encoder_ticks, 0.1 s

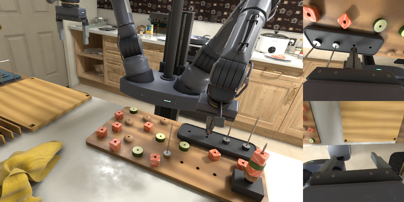R joints -18 -7 -22 102 -23 83 -2, 331 -339 262, 0 0 -100, 0 -100 0, 110. L joints 7 35 2 91 -22 79 9, 416 269 82, -41 0 -91, 0 -100 0, 3. Torso joints 521. Base. Camera 976 228 421, -85 -26 -46, -34 94 9
1843,1966,1792,3214,1787,2995,2028,110,2122,2447,2076,3083,1798,2946,2150,3,521,0,0,2048

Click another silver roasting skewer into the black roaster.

1843,1966,1792,3214,1787,2995,2028,110,2123,2450,2076,3083,1797,2944,2150,0,521,0,0,2048
